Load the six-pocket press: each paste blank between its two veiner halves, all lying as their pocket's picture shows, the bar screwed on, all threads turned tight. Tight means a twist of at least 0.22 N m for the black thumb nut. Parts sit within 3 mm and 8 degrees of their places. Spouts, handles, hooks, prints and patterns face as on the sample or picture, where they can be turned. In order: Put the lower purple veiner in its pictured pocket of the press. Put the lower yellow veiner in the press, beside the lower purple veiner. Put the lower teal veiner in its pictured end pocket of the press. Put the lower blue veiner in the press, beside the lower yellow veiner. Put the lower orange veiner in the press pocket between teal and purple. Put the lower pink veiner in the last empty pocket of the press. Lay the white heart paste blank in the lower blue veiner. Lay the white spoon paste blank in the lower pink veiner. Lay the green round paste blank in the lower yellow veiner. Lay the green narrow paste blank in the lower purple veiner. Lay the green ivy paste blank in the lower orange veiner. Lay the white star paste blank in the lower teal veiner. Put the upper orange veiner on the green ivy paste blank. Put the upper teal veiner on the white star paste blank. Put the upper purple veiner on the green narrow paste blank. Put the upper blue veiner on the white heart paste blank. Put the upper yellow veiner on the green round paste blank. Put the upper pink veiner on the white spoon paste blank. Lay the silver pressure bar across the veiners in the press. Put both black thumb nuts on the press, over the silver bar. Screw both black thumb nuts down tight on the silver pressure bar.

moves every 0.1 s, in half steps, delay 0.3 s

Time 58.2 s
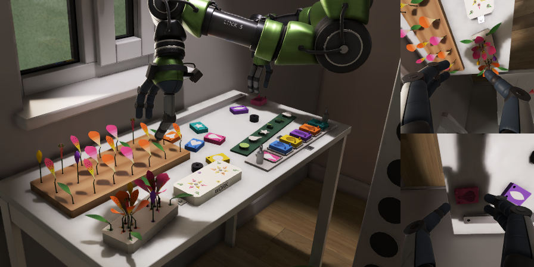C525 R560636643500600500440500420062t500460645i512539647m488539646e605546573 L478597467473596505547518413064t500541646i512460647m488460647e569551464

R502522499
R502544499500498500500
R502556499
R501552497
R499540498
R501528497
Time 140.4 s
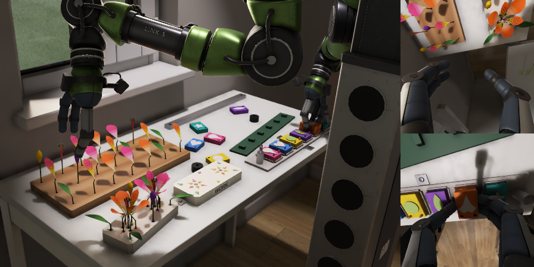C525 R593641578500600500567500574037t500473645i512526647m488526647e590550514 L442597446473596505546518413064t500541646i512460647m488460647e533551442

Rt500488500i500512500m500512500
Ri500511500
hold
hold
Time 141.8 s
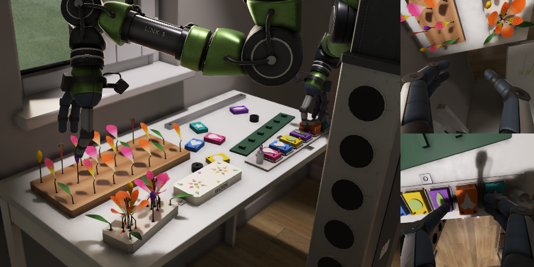C525 R592638578500600500566500575064t500459645i512540647m488540647e590550512 L442597446473596505546518413064t500541646i512460647m488460647e533551442

R356490502501442502500
R347492504499440503500
R343492503499440503500
R343492503499438503500
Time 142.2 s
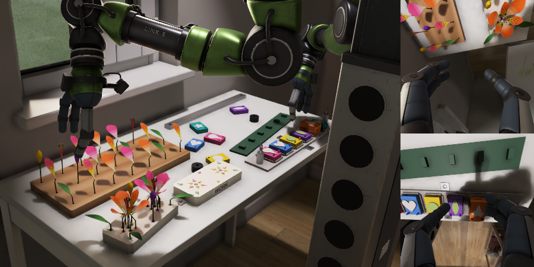C525 R579633578501600500551499586064t500459645i512540647m488540647e594550512 L442597446473596505546518413064t500541646i512460647m488460647e533551442

R343492503499438503500
R343490503499438503500
R342490501499438503500
R342490501499438503500
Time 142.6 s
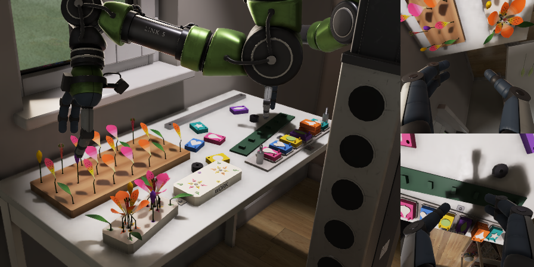C525 R555632579501600500520500598064t500459645i512540647m488540647e595551523 L442597446473596505546518413064t500541646i512460647m488460647e533551442

R345490503501440502500
R357490502499444503500
R374490501498450501500
R407492500498462501500
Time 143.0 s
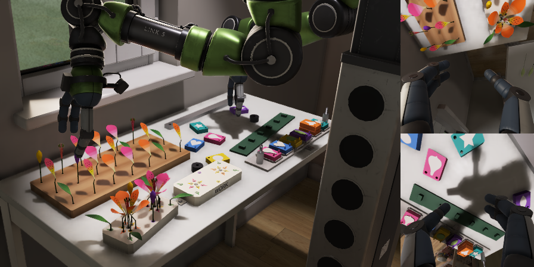C525 R529631580501600500486500599064t500459645i512540647m488540647e584551537 L442597447473596505546518413064t500541646i512460647m488460647e533551442

R437494500500474500500
R467496499
hold
hold
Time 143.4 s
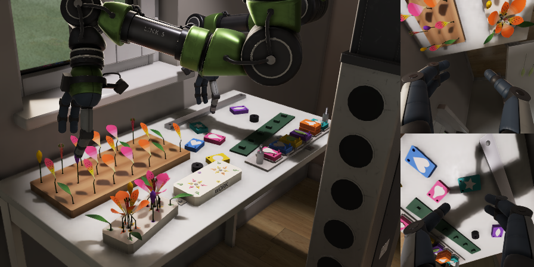C525 R508630580501600500459500591064t500459645i512540647m488540647e566546548 L442597446473596505546518413064t500541646i512460647m488460647e533551442

hold
hold
hold
hold
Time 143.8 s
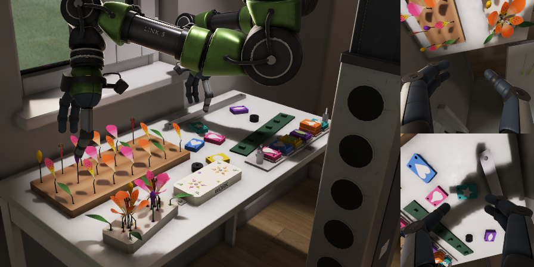C525 R504630580501600500453500588064t500459645i512540647m488540647e562544549 L442597446473596505546518413064t500541646i512460647m488460647e533551442

R502504499 L502504499
R502516499e499516503 L502516499e498518501
R502532499e499534503 L502532499e498534501
R502542499e500548500 L502542499e498548501
R502540499e500544500 L502540499e498544501
Re500528500
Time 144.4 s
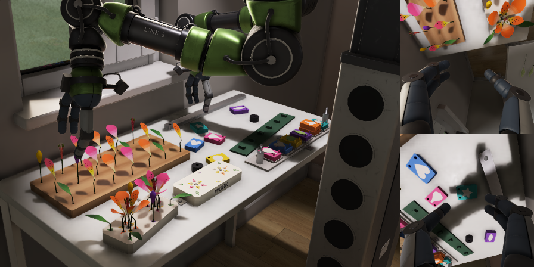C525 R504630580501600500454500589064t500459645i512540647m488540647e562544549 L442598446473596505546518413064t500541646i512460647m488460647e533551442

hold
hold
hold
hold
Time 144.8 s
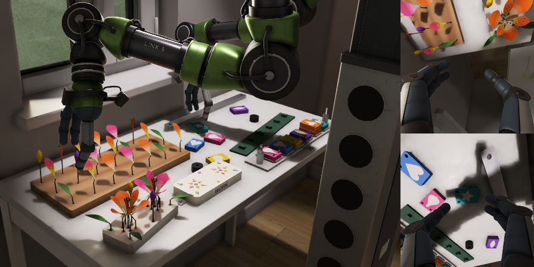C525 R504637580501600500454500589064t500459645i512540647m488540647e562551549 L442604446473596505546518413064t500541646i512460647m488460647e533558442

hold
hold
R503512501
R504522500499498503500
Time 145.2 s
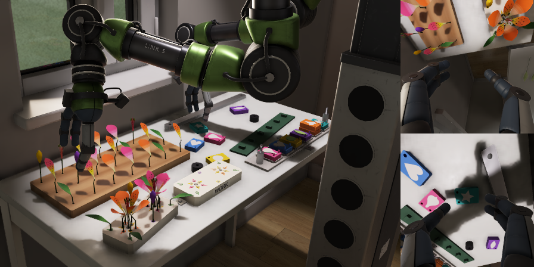C525 R504637580501600500454500589064t500459645i512540647m488540647e562551549 L442605446473596505546518413064t500541646i512460647m488460647e533558442

R506524500
R504520500
hold
R502506499
hold
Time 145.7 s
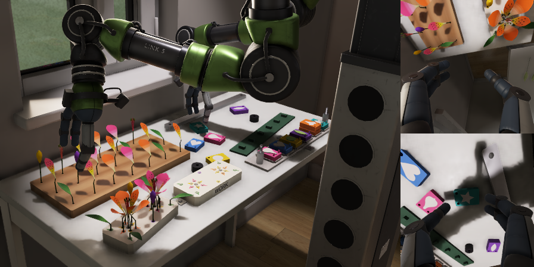C525 R504640580500600500453500588064t500459645i512540647m488540647e561551550 L442605446473596505546518413064t500541646i512460647m488460647e533558442

hold
hold
hold
hold
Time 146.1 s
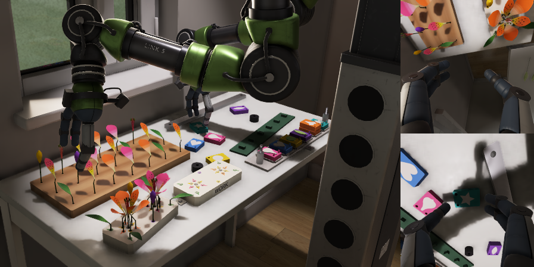C525 R504641580500600500453500588064t500459645i512540647m488540647e561551550 L442605446473596505546518413064t500541646i512460647m488460647e533558442

R502512499502502499500
R499526498
R499532498
R499530498
R501524497
R502518499
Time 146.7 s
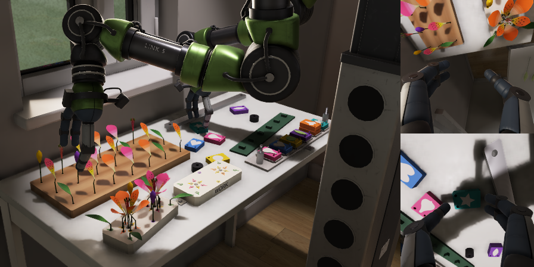C525 R504644580500600500453500588064t500459645i512540647m488540647e560550551 L442605446473596505546518413064t500541646i512460647m488460647e533558442

R502510499
hold
hold
hold
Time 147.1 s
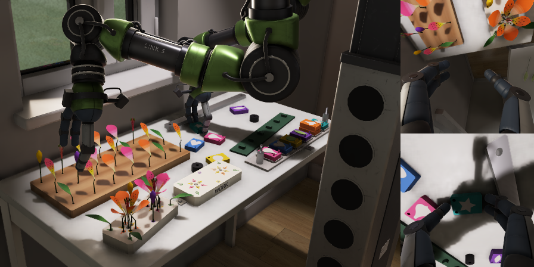C525 R504648580500600500454500589064t500459645i512540647m488540647e557549553 L442605446473596505546518413064t500541646i512460647m488460647e533558442

Rt500504500i500496500m500496500
Rt500505500i500495500m500495500
Ri500495500m500495500
Rt500504500
Rt500512498i500491499m500491499
Rt500517497i500487498m500487498
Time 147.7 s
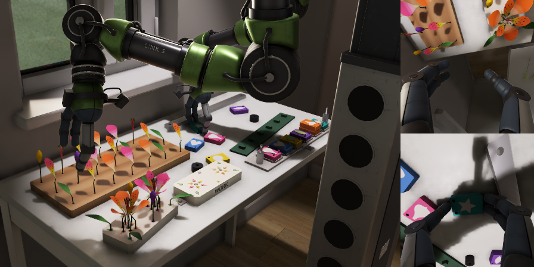C525 R504648580500600500454500589059t500462645i512538647m488537647e557548553 L442605446473596505546518413064t500541646i512460647m488460647e533558442

Rt500514497i500489498m500489498
Rt500510498i500491498m500491498
Rt500507499i500493499m500493499
Rt500505499i500495499m500495499
Rt500504500i500496500m500496500
R502494499t500503500i500497500m500497500 L502494499
R502480499t500502500i500498500e498482501 L502482499e498484501
R502464499t500503500e496464502 L502466499e498466501
R502454499e495450504 L502454499e498454501
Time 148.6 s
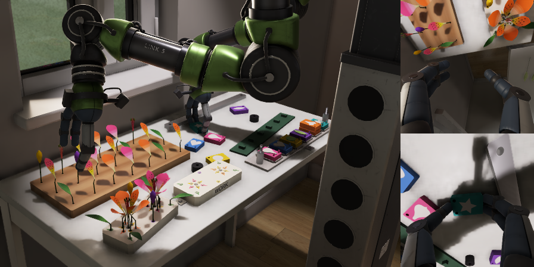C525 R504648580500600500453500589053t500465645i512535647m488535647e557548553 L442605446473596505546518413064t500541646i512460647m488460647e533558442

R502458499t500504499i500497499e495454504 L502458499e498456501
Re497470503
R502486499
hold
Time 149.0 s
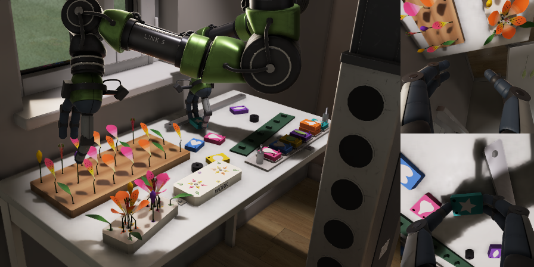C525 R504643580500600500453500589054t500464646i512535647m488535647e557545553 L442600446473596505546518413064t500541646i512460647m488460647e533554442

Rt500505500i500496500m500495500
Rt500506499m500495499
Ri500495499
Rt500505499i500496499
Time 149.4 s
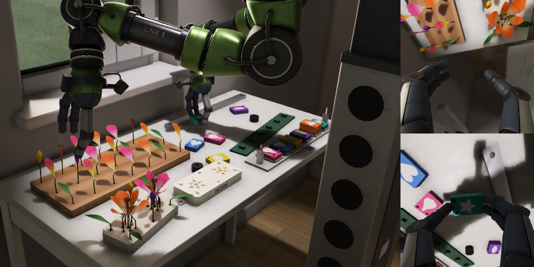C525 R504641580500600500453500589054t500465645i512535646m488535647e557541553 L442598446473596505546518413064t500541646i512460647m488460647e533551442

R502490499t500504500m500496500
R502474499i500497500
R511462500
R529458501500498500500m500496499
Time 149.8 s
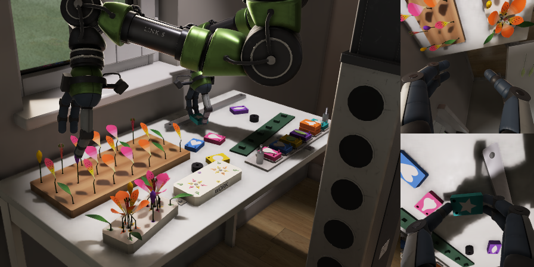C525 R504641580500600500453500589053t500465645i512535646m488535647e557541553 L442597446473596505546518413064t500541646i512460647m488460647e533551442

R561466505502494504500
R601478507506490508500t500504499m500497499
R635490510511486511500t500503500
R659496511516484513500
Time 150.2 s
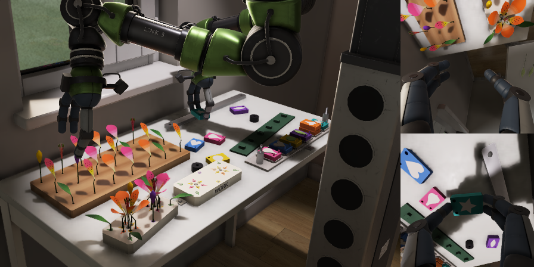C525 R506635580500600500453500588053t500465646i512535647m488535647e561543550 L442598446473596505546518413064t500541646i512460647m488460647e533551442

R670498511517482510500t500504500
R674498511516480506500t500505499m500496500 L502498499
R672498512511480500500
R670500513506482493500
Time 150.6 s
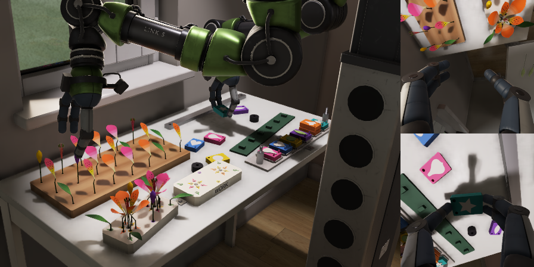C525 R526634582493600506447492584054t500464646i512535647m488535646e579550540 L442597446473596505546518413064t500541646i512460647m488460647e533551443

R671500515500482489500t500503500m500497500
R671500515496482486500i500497500
R674500516490482487500
R674500516485482485500
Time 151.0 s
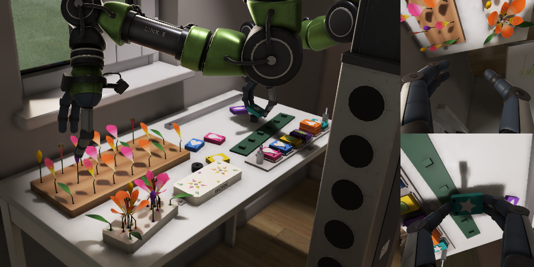C525 R553633584491599510438487578053t500465645i512535647m488535647e594552526 L442597446473596505546518413064t500541646i512460647m488460647e533551443

R667500514484482487500
R651500514487482490500i500498499
R624504511493486494500t500503499
R590510508498490496500m500498499
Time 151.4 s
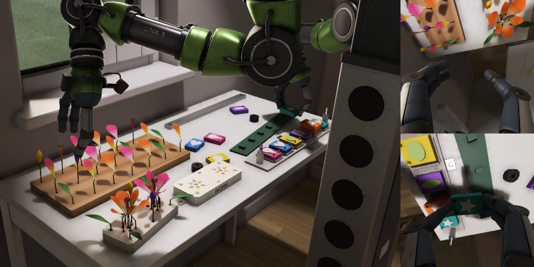C525 R581633587497600504430495572054t500464646i512535647m488535647e596551519 L442597446473596505546518413064t500541646i512460647m488460647e533551443

R556514505i500498500
R529510503501496497500t500505499i500497500m500496499
Rt500507499i500495499m500494499
Rt500507499i500494499
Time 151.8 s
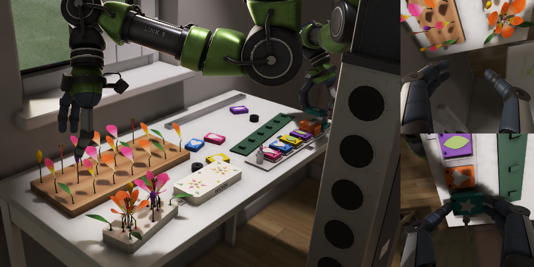C525 R600634588499600500425500566054t500464645i512535646m488535647e594551518 L442597447473596505546518413064t500541646i512460647m488460647e533551443

R501500502
Ri500495500
Rt500506500
Rt500505500i500496500m500495500
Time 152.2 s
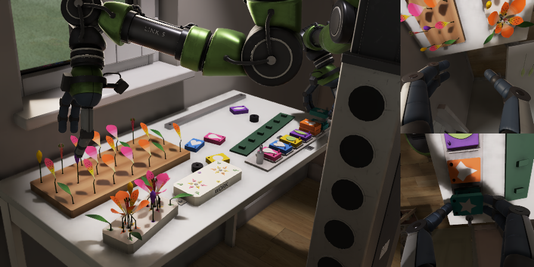C525 R602635588500600500424500565053t500465645i512535646m488535646e593551519 L442597446473596505546518413064t500541646i512460647m488460647e533551442

Rm500496500
Rt500504500i500497500
Rm500497500
Rt500503500i500498500
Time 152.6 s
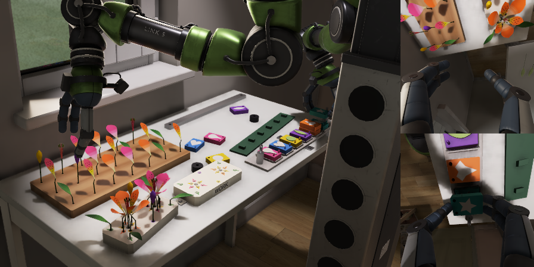C525 R602635589500600500424500565053t500465646i512535647m488535646e593551519 L442597446473596505546518413064t500541646i512460647m488460647e533551443

R502502499t500502500m500498500
R502510499
R500520500t500502499
R499526498i500499499
R499528498
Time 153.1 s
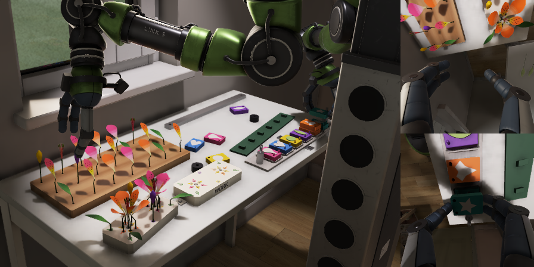C525 R602635589500600500424500565054t500464646i512535647m488535647e593551519 L442597446473596505546518413064t500541646i512460647m488460647e533551443

R502524499t500504499i500497499m500496499
R502518499t500507499i500495500m500495499
Rt500508499i500494500m500493499
Rm500494499
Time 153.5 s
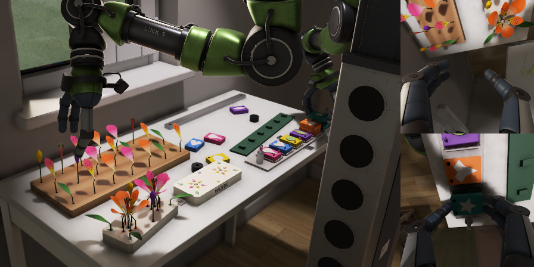C525 R602639589500600500424500565054t500464645i512535646m488535647e593551520 L442597446473596505546518413064t500541646i512460647m488460647e533551443

Rt500506499i500495499m500495499
R500500500t500504499i500496499m500496499
Rt500503500i500497500m500497500
hold
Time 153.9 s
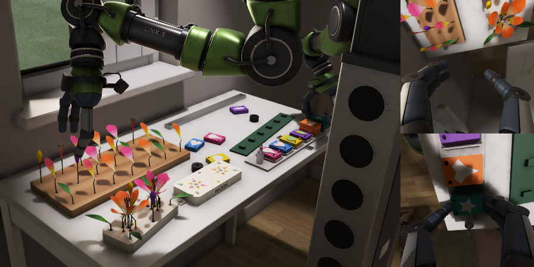C525 R602641589500600500424500565053t500465645i512535647m488535647e593551521 L442597447473596505546518413064t500541646i512460647m488460647e533551443

Rt500502500i500499500m500499500
Rt500501500i500499500m500499500
R501498497t500499500i500501500m500501500
Rt500497500i500503500m500503500
Rt500496500i500504500m500504500
Ri500504500m500504500
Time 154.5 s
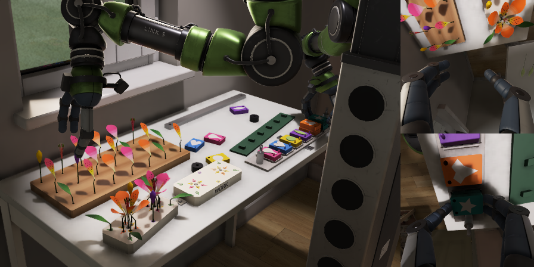C525 R602641589500600500424500565054t500464645i512535647m488535647e593551521 L442597446473596505546518413064t500541646i512460647m488460647e533551443

Rt500497500
hold
R502492499
R502476499
R493462503500496500500
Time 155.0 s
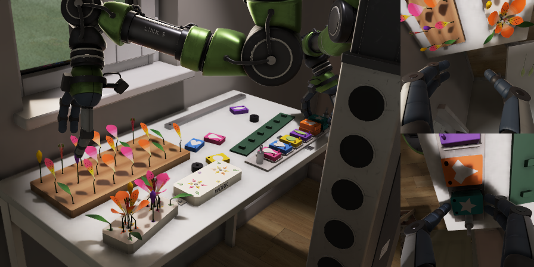C525 R602641589500600500424500565063t500460645i512540647m488539647e593551521 L442597446473596505546518413064t500541646i512460647m488460647e533551443

R479456511500490500500
R450464525500476500500
R416478542500458500500
R385490557501442502500
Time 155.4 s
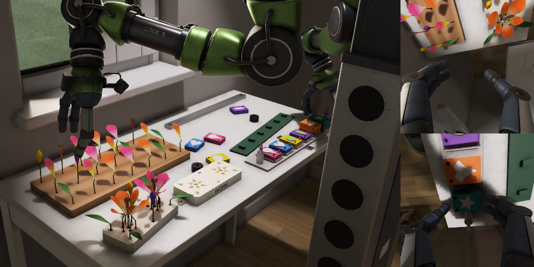C525 R602638589500600500424500565064t500459645i512540647m488540647e593551520 L442597447473596505546518413064t500541646i512460647m488460647e533551443

R364496568501432502500
R355498572499426503500
R349498575498424501500
R349498575501424502500
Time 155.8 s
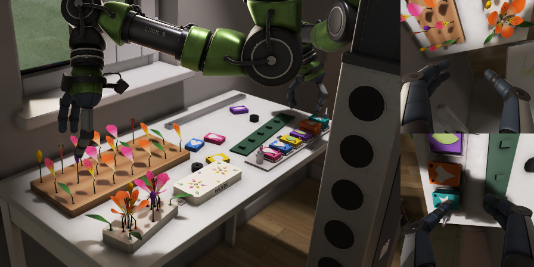C525 R588634596500600500411500546064t500459645i512540647m488540647e594552524 L442597446473596505546518413064t500541646i512460647m488460647e533551442

R349498575501424502500
R356498571501428502500
R367498565501434502500
R393504554501446502500
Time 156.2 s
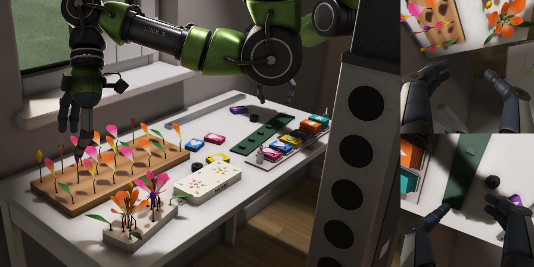C525 R565634608501600499400501506064t500459645i512540647m488540647e588551536 L442597447473596505546518413064t500541646i512460647m488460647e533551443

R422516537501460502500
R455520521501476502500
R478516509
hold
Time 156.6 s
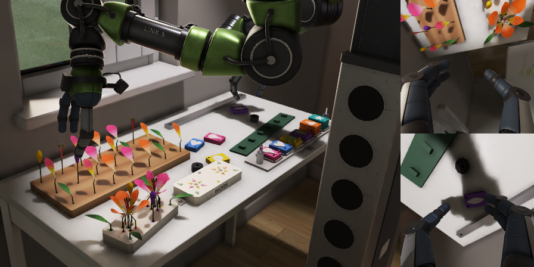C525 R544635618500600500404500471064t500459645i512540647m488540647e577548549 L442597447473596505546518413064t500541646i512460647m488460647e533551442

hold
hold
R502498499
hold
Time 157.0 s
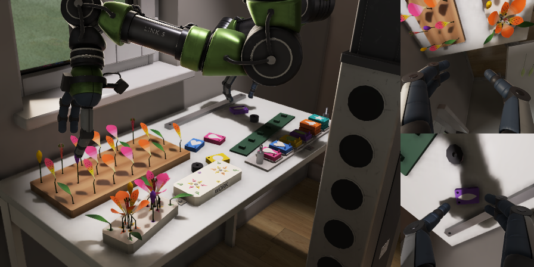C525 R540637621500600500407500464064t500459645i512540647m488540647e573546553 L442597446473596505546518413064t500541646i512460647m488460647e533551442

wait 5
R502520499
R502542499
R501554497
R501552497
R501540497
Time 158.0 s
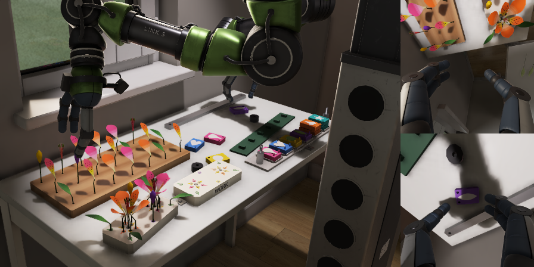C525 R540637621500600500407500464064t500459645i512540647m488540647e573546553 L442597446473596505546518413064t500541646i512460647m488460647e533551442

R503528497
R502516499
hold
hold
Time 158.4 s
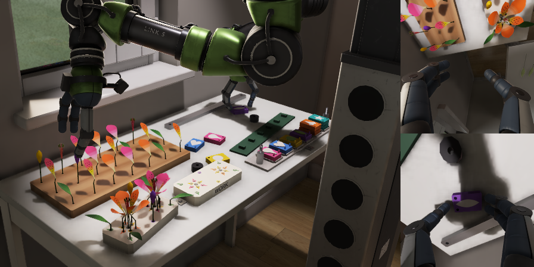C525 R540646620500600500407500464064t500459645i512540647m488540647e569544557 L442597447473596505546518413064t500541646i512460647m488460647e533551442

hold
hold
Rt500505500i500495500m500495500
hold
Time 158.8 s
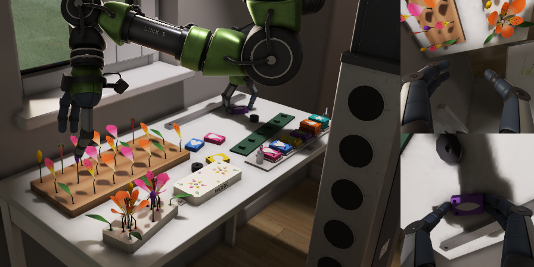C525 R540648620500600500407500464064t500459645i512540647m488540647e568543559 L442597446473596505546518413064t500541646i512460647m488460647e533551442

Rt500505500i500495500m500495500
Rt500508499i500494499m500494499
Rt500515497i500488498m500489498
Rt500513497i500490498
R501488497t500510498m500491499
R501474497t500507499i500493499m500493499
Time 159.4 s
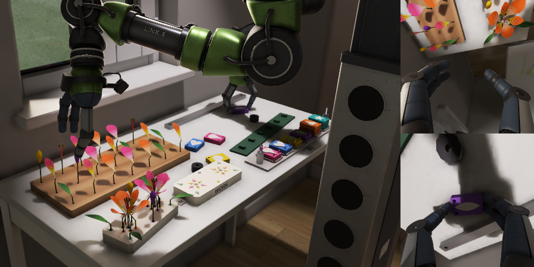C525 R540648620500600500407500464053t500465645i512535647m488535647e568543559 L442597447473596505546518413064t500541646i512460647m488460647e533551442

R507452491500504500500t500505500i500495500m500495500
R517432480500512500500t500503500i500496500m500496500
R537432454500526500500t500503500i500497500m500497500
R561450424500542500500t500503500
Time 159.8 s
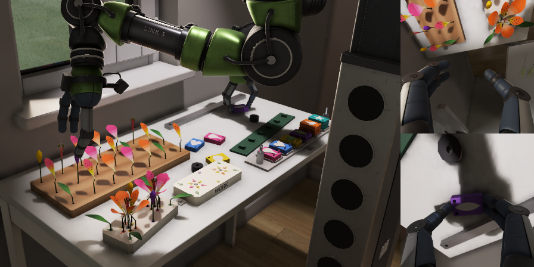C525 R540646620500600500407500464052t500465645i512535647m488535646e569544558 L442597447473596505546518413064t500541646i512460647m488460647e533551442

R583474398500558500500m500498500
R597488381500568500500t500503500
R605494373499574498500i500498499
R605496369497574499500m500497499
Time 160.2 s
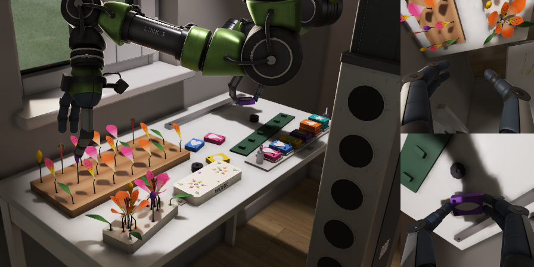C525 R546637613500600500402500478054t500464646i512535647m488535647e577548548 L442597446473596505546518413064t500541646i512460647m488460647e533551442

R607496368497576499500
R607496368498576501500i500497499
R603496374500572500500t500505499i500496500m500496500
R594496384499566498500
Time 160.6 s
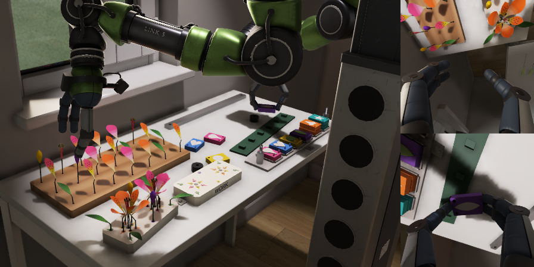C525 R562636593500600500402500518054t500464646i512535646m488535647e590552532 L442597446473596505546518413064t500541646i512460647m488460647e533551442

R575498405499554498500t500506499
R554498432499538498500t500505499
R532498458500524500500t500504499
Rt500503500i500497500m500497500
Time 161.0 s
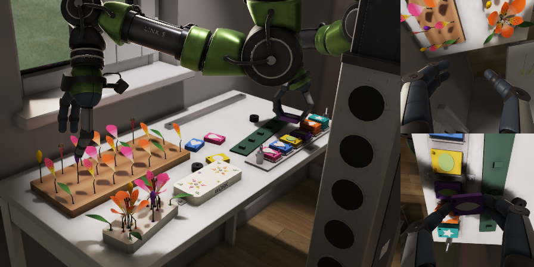C525 R578635574500600500416500554053t500465645i512535647m488535647e601550514 L442597446473596505546518413064t500541646i512460647m488460647e533551443

Rt500502500
hold
Rm500497499
R502500499t500504499
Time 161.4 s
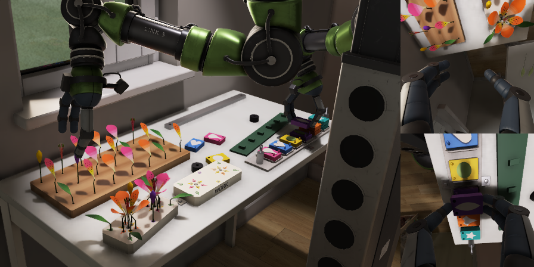C525 R583635567500600500424500565054t500464645i512535647m488535647e603548505 L442597446473596505546518413064t500541646i512460647m488460647e533551442

hold
hold
R502512499
R501522497t500504500i500496500m500496500
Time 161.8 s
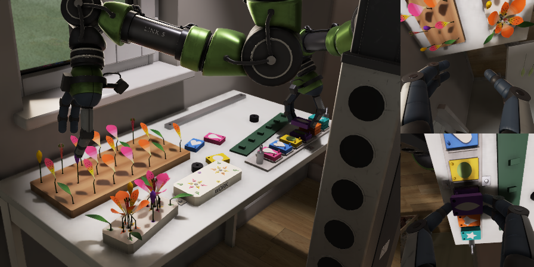C525 R583635567500600500424500565054t500464645i512535647m488535647e603548505 L442597446473596505546518413064t500541646i512460647m488460647e533551443

R501530497i500496499
R500528500t500505499
R500524500500498500500t500505499
R500518500t500504499
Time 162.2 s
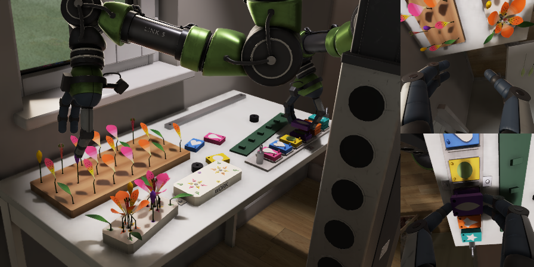C525 R583637566500600500424500565054t500464645i512535647m488535647e603548505 L442597446473596505546518413064t500541646i512460647m488460647e533551443

R502512499t500503500i500497500
Rm500497499
Rt500504500
Rm500496499
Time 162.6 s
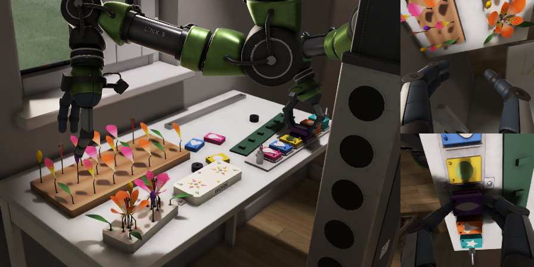C525 R583641566500600500424500565053t500464645i512535647m488535647e602549507 L442597446473596505546518413064t500541646i512460647m488460647e533551442

Rt500505499
hold
Rt500502500i500498500m500498500
Rt500499500i500499500m500500501
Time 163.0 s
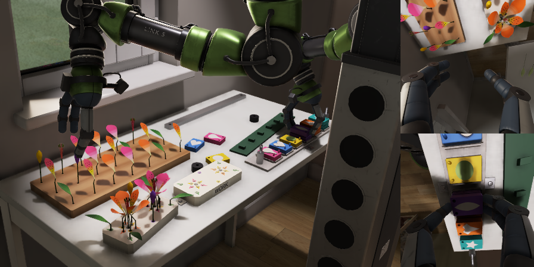C525 R583641567500600500424500565054t500464645i512535647m488535646e602549507 L442597446473596505546518413064t500541646i512460647m488460647e533551443

Rt500498500i500501500m500502500
Rt500497500i500503500m500503500
Rt500496500i500505500m500504499
hold
